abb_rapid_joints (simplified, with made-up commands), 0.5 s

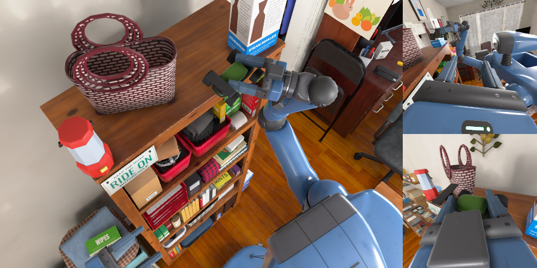R joints 12 112 98 47 -108 16, 461 -142 1970, 85 52 5, 52 -85 9, 73. L joints 52 99 81 147 -90 159, 298 297 1903, -10 -100 -1, -93 9 -36, 57. Torso joints 830. Camera 115 292 2627, 36 -32 -87, -68 -73 -2
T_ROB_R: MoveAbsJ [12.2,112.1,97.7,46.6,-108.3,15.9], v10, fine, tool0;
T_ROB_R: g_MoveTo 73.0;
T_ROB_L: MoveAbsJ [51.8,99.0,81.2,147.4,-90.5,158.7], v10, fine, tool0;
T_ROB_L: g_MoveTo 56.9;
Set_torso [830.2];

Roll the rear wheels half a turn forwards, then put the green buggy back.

T_ROB_R: MoveAbsJ [5.6,106.4,93.2,25.0,-109.9,7.0], v300, fine, tool0;
T_ROB_R: g_MoveTo 63.6;
T_ROB_L: MoveAbsJ [51.8,99.1,81.4,147.3,-90.3,158.9], v10, fine, tool0;
